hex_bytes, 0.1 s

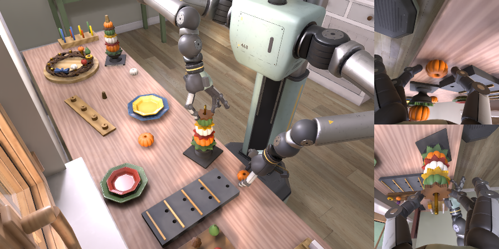R 57 624 732, 22 91 -35, 83 1 56, 50, tips 0 -35 145, 23 78 145, 0 32 146, -23 81 144. L 206 816 604, -38 91 19, -45 0 -90, 60, tips 0 40 145, 23 -102 129, 0 -37 146, -23 -102 129. Base. Camera 839, -1 68 73, 100 1 0

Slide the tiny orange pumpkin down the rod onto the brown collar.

800800800800800800B6B8007CD80680080080080084780D800800800800800800800800800A358007D380180080080080082D801800800800800800800
